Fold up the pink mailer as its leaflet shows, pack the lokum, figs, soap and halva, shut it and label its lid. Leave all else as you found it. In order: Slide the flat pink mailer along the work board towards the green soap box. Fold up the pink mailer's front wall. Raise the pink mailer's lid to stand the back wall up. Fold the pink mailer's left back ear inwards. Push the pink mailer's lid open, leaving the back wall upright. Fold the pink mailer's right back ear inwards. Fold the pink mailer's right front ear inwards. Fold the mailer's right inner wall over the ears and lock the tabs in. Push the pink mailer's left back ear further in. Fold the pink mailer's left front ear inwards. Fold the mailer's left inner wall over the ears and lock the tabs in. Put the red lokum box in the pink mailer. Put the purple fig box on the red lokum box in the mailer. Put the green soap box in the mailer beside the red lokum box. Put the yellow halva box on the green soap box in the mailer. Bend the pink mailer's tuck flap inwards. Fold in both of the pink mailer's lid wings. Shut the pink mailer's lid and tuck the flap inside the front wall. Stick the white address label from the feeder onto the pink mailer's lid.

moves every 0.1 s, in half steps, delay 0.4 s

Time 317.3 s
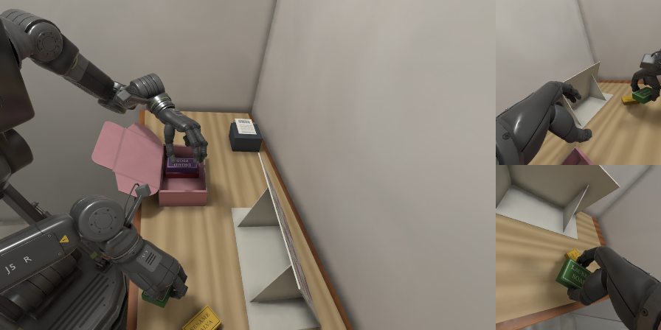C541 R483649313501600500592499460045t515518624i524578625m507578625r490543556l478542551e403601268 L482620384527581449417547531067t515494624i524413625m506412626r490460566l478461559e406634468

R497498499
hold
L497496499
R498486501e490522515 L497486499e497486504
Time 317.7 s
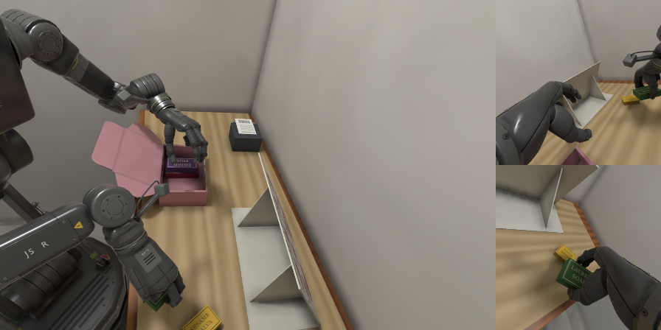C541 R483648312500600500582500443045t515518624i524578625m507578625r490543556l478542551e405601270 L482620384527581449417547531067t515494624i524413625m506412626r490460566l478461559e406634468

R500468500e480540534 L497470499e499466507
R497456499e473540546 L497456499e500450509
R496456497e475530550 L497454499e499446510
R496464497e477528554 L499462498e499452510
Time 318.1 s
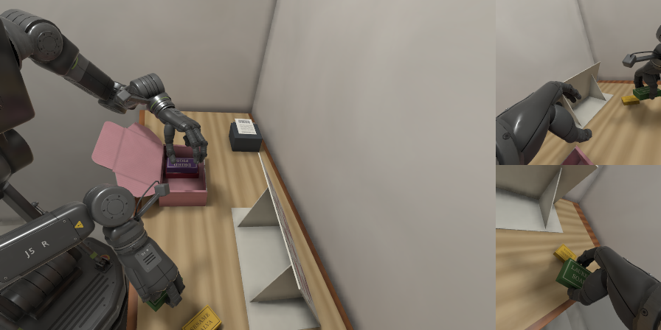C541 R483648312500600500582500443045t515518624i524578625m507578625r490543556l478542551e404603271 L482620384527581449417547531067t515494624i524413625m506412626r490460566l478461559e406633468

R499480498e480536556 L499478498e499468510
R497496499e486534542 L499494498
R497500499e494518519
hold
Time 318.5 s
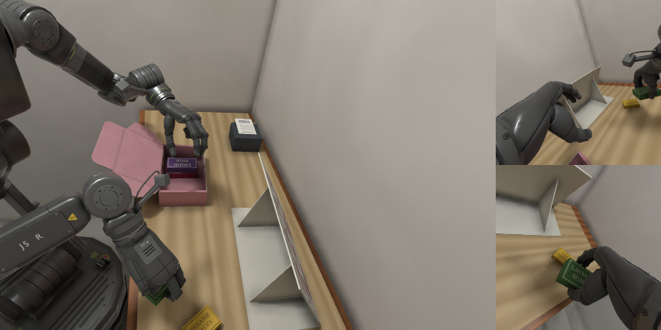C541 R483638312500600500582500443045t515518624i524578625m507578625r490543556l478542551e399609282 L482610384527581449418547531067t515494624i524413625m506412626r490460566l478461559e406622470

hold
hold
B500500501
B499499507
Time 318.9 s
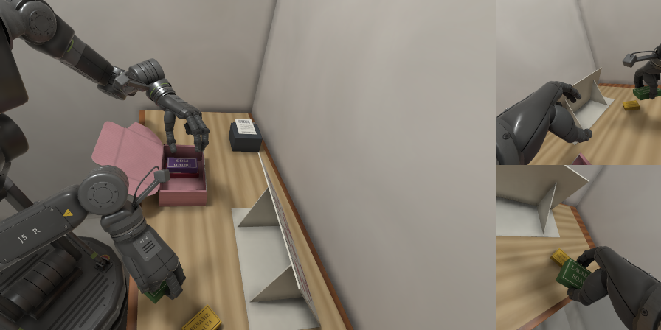C541 R483638312500600500582500443045t515518624i524578625m507578625r490543556l478542551e397614287 L482610384527581449417547531067t515494624i524413625m506412626r490460566l478461559e406621470

B498498517
B498497529
B497497540
B496496550
B495494558
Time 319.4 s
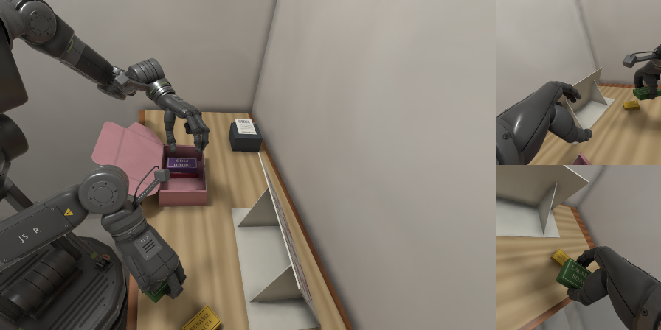C541 R484638314500600500583500445045t515518624i524578625m507578625r490543556l478542551e399614288 L482610385528581449417547530067t515494624i524413625m506412626r490460566l478461559e403621471

B494493566
Rt503522495 B494493571
B494493575
B494493578
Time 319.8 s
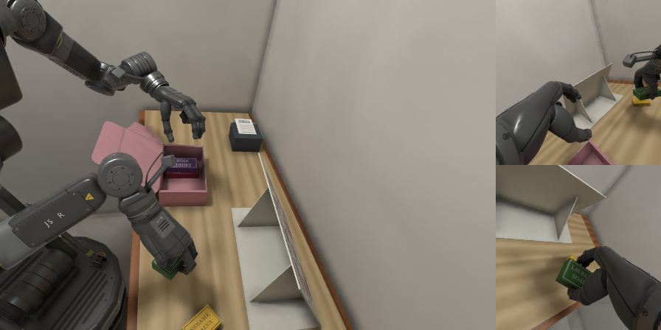C541 R488638329500600500590500456045t515518624i524578625m507578625r490543556l478542551e408614293 L476610400534581453414547519067t515494624i524413625m506412626r490460566l478461559e386621475

L499498498 B493493578
B493493575
B494493574
B495493568
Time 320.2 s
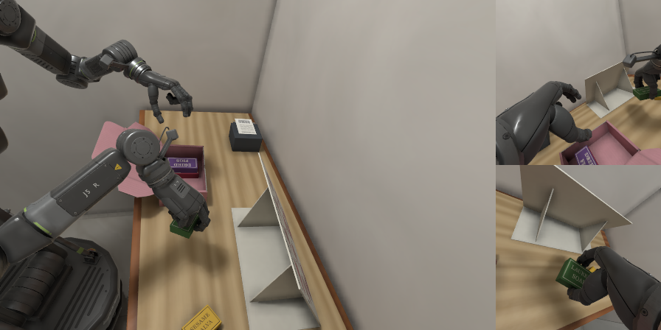C541 R489638356500600500597500476045t516518624i524578625m507578625r490543556l478542551e420614304 L463610423544581462412547500067t515494624i524413625m506412626r490460566l478461559e358621477

B495494562
B495495554
B496496544
B497497534
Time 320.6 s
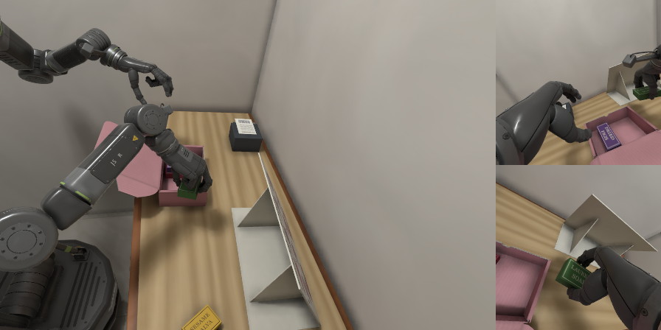C541 R485638384500600500600500499045t516518624i524578625m507578625r490543556l478542551e429614317 L444610443551581472414547480067t515494624i524413625m506412626r490460566l478461559e330621472

B498498523
B499499511
hold
hold
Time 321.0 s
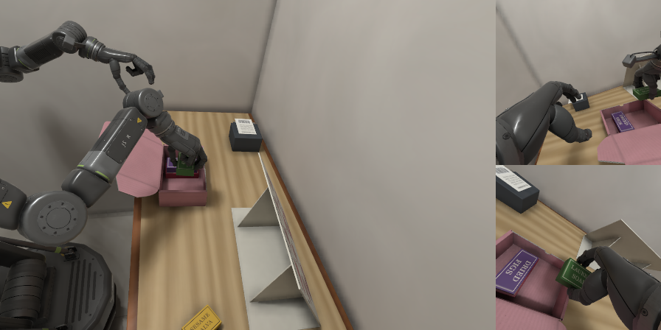C541 R478638403500600500599500515045t516518624i524578625m507578625r490543556l478542551e433614326 L428610455555581481419547466067t515494624i524413625m506412626r490460566l478461559e314621466

R500520500t501522495 B500500500
R498546501
R496568502
R499578503
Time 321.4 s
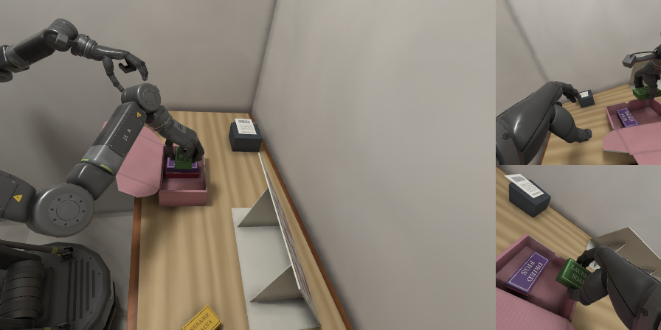C541 R477638406500600500599500517045t516518624i524578625m507578625r490543556l478542551e433614328 L426610456555581482419547464067t515494624i524413625m506412626r490460566l478461559e312621465

R499584503
R497586504
R497580504
R499568503e488510504
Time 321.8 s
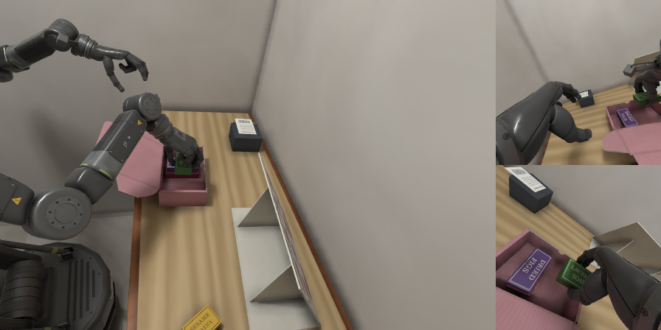C541 R477649406500600500598500517045t516518624i524578625m507578625r490543556l478542551e430618327 L426610456555581482419547464067t515494624i524413625m506412626r490460566l478461559e312621465

R500548500
R499530498
R499512498
R499502498
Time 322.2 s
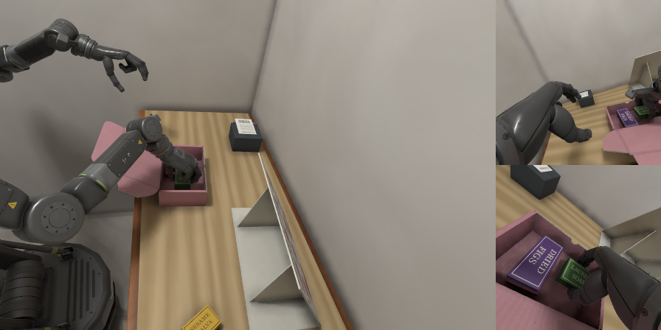C541 R477666408500600500599500517045t516518624i524578625m507578625r490543556l478542551e426622328 L426610456555581482419547464067t515494624i524413625m506412626r490460566l478461559e312621465

hold
hold
Rt500511498i499494499m500495499
Rt501500500i500499500m500499500
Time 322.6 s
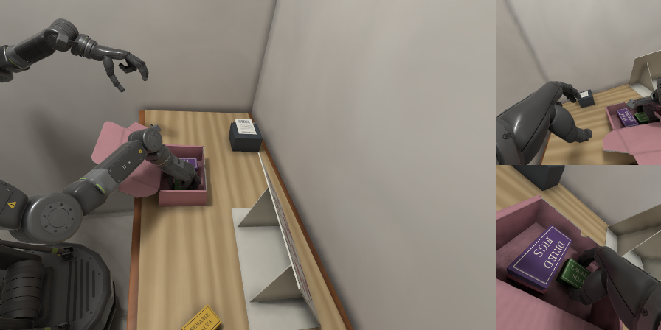C541 R476672408500600500599500517045t516518624i524578625m507578625r490543556l478542551e425622328 L426610456555581482419547464067t515494624i524413625m506412626r490460566l478461559e312621465

Rt500499500i500501500m500501500
Rt500499500i500502500m500502500
Rt500499500i500503500m500503500
Rt500498500i500503500m500503500
Rt500490500i500508500m500508500r500498504l500498503
Rt499486500i500513500m500512500l500499503
Rt499487500m500511500r500498507l501498506
Ri500506500m500506500r500500504l501500504
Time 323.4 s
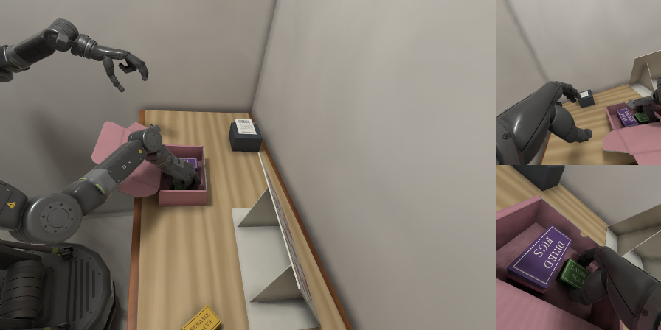C541 R476672408500600500599500517051t516515624i524581625m507581625r490543556l478542551e425622328 L426610456555581482419547464067t515494624i524413625m506412626r490460566l478461559e312621465

Rr500500504
Rr500500502l500500502
R501480497r500500502
R501446497r500500502
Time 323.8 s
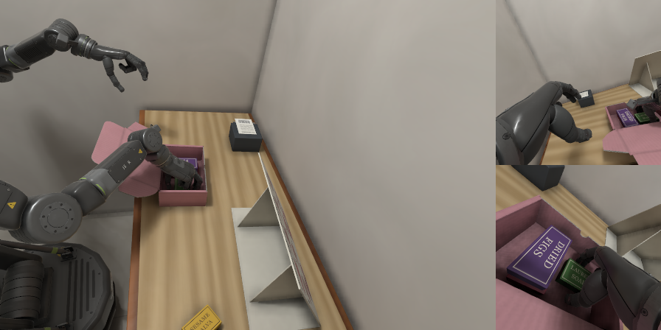C541 R476672408500600500599500517076t515502625i524593625m507593625r490541561l478540555e425622328 L426610456555581482419547464067t515494624i524413625m506412626r490460566l478461559e312621465

R502408499l500500501
R501382497r500499501
R508386473498506501500r500499501e531472490
R520418432499516503500l501499501e528482462
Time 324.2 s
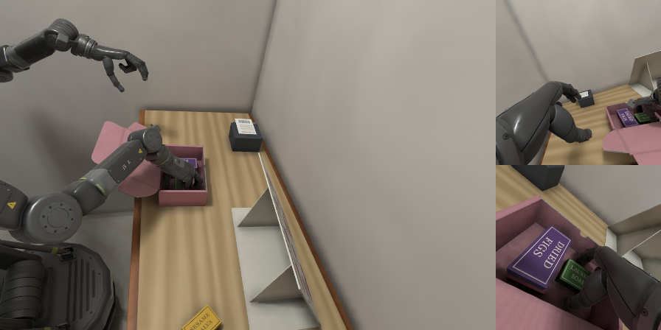C541 R477669408500600500599500517078t515500625i524594625m507593626r490541564l478540558e426621328 L426610456555581482419547464067t515494624i524413625m506412626r490460566l478461559e312621465

R534458395500526500500e518498436
R539490374500532500500e507510424
R540504367498534501500e500512420
R541508369499534503500e497508422
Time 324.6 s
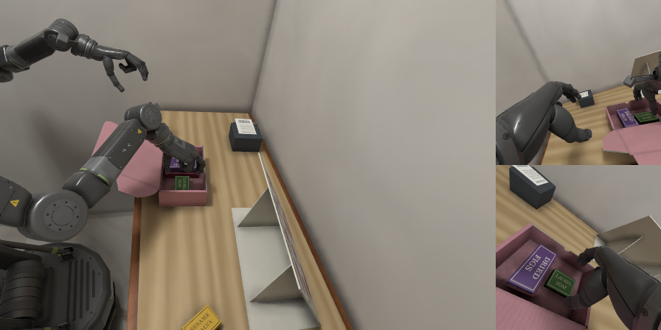C541 R478648404500600500599500514078t515500625i524594625m507593626r490540566l478540559e431617324 L426610456555581482419547464067t515494624i524413625m506412626r490460566l478461559e312621465

R541508369500534500500e494504421
R542510371500532500500e492502422
R542510371498532501500e492498427
R541508369498534501500e491494432
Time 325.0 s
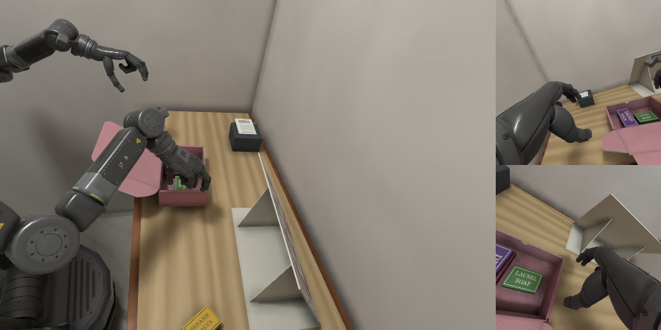C541 R487646375500600500599500489078t515500625i524594625m507593626r490540566l479539560e432619308 L426610456555581482419547464067t515494624i524413625m506412626r490460566l478461559e312621465

R541508369500534500500e490492435
R542510371500534500500e489490438
R541510369498534501500e489486442
R540508372499532498500e490484448
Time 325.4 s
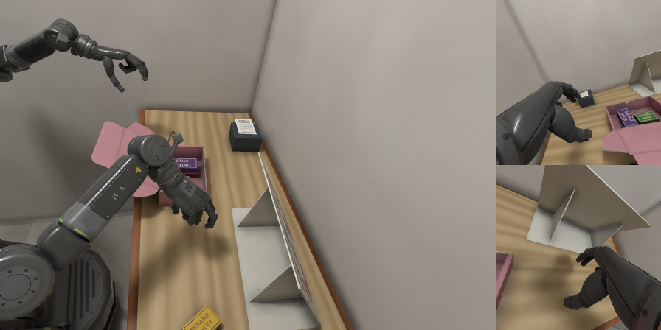C541 R495648349500600500594500466078t515500625i524594625m507593626r490540566l479539560e430619292 L426610456555581482419547464067t515494624i524413625m506412626r490460566l478461559e311621465

R538514377499532498500e490486456
R536530385500530500500e491492466
R527540415500522500500e491498480
R514546454497512499500
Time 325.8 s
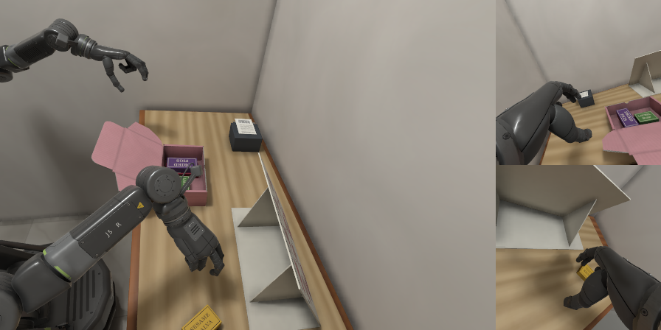C541 R503650322500600500583501444078t515500625i524594625m507593626r490540566l479539560e427616280 L426610456555581482419547465067t515494624i524413625m506412626r490460566l478461559e311621465

R504534486
R500518500
R499504503500500500500
hold
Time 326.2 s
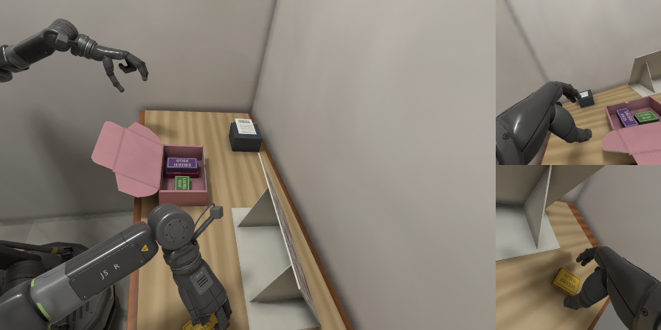C541 R509658303500600500573501432078t515500625i524594625m507593626r490540566l479539560e425615275 L426610456555581482419547465067t515494624i524413625m506412626r490460566l478461559e311621465

hold
hold
hold
R499498503
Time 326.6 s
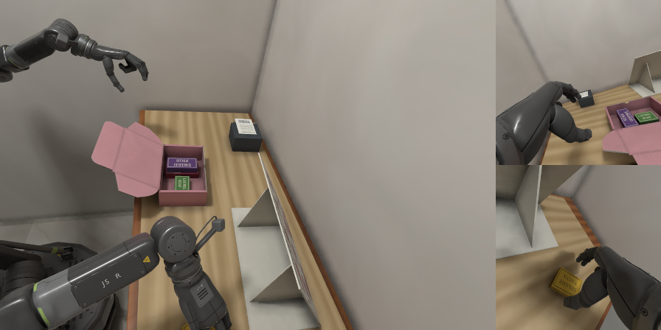C541 R509660303500600500573500431078t515500625i524594625m507593626r490540566l479539560e425616276 L426610456555581482419547465067t515494624i524413625m506412626r490460566l478461559e311621465

R500498504
hold
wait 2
R496512497t500504500i500495500m500495500
R495528496502500499500t500510500i500489500m500490500
